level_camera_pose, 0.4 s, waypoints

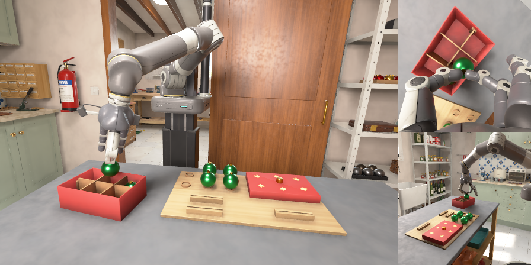R -269 242 604, -22 97 0, -34 -8 94, 3, tips 0 -16 158, 30 95 176, 0 10 160, -30 95 177. Camera 370, 1 24 97, 100 -3 0
R433561401478597500466492594003t500500500i500500500m500500500r500500500

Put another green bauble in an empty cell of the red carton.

R433572401478597500466492594000t500504498m500494497
